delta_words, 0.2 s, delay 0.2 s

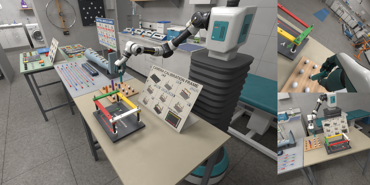R -155 480 1086, -3 100 -1, -87 -4 -49, 9, tips 16 36 124, 22 62 123, 4 58 121, -10 40 66, -21 39 59. Base. Camera 1466, -2 52 86, 100 4 0

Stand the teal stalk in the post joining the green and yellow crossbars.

R left 6 up 28 near 60 ccw 18 close 9t501514495i499493498m500495497r500500500l500500500 B500500500
